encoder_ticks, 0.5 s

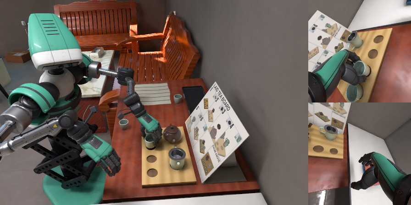R joints 67 87 -35 117 74 -78 43, 513 -380 183, 0 5 -100, 97 -22 -1, 74, tips 15 2 125, 21 91 126, 4 91 125, -12 92 121, -27 93 108. L joints 94 9 -79 80 50 -73 49, 601 -113 70, 1 1 -100, -92 39 0, 45, tips 15 -17 125, 21 -77 125, 4 -77 126, -12 -71 122, -28 -73 109. Torso joints 152. Base. Camera 833 -862 803, -22 81 -55, 97 23 -4
2816,3034,1652,3376,2889,1157,2536,74,15,2,125,21,91,126,4,91,125,-12,92,121,-27,93,108,3112,2145,1152,2960,2614,1222,2604,45,15,-17,125,21,-77,125,4,-77,126,-12,-71,122,-28,-73,109,152,0,0,2048

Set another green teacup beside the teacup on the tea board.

2816,3034,1652,3376,2889,1157,2536,73,15,2,125,21,91,126,4,92,125,-12,91,121,-27,93,108,3093,2144,1138,2957,2591,1240,2611,30,15,-20,124,21,-75,125,4,-75,125,-12,-71,122,-28,-74,109,152,0,0,2048
